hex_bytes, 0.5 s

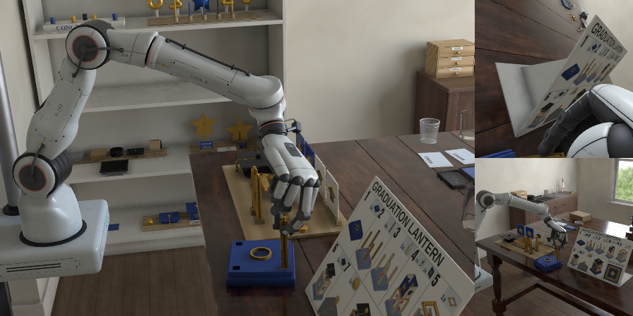R 77 636 1206, -27 94 -21, 64 1 -77, 9, tips 22 50 176, 34 79 178, 9 81 178, -14 61 80, -31 59 72. Base. Camera 778, -1 37 93, 100 4 0

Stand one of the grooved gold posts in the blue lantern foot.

80A7FF800800800800DE97FE76F8128098748098018708128008008007FC7FA80D800800800
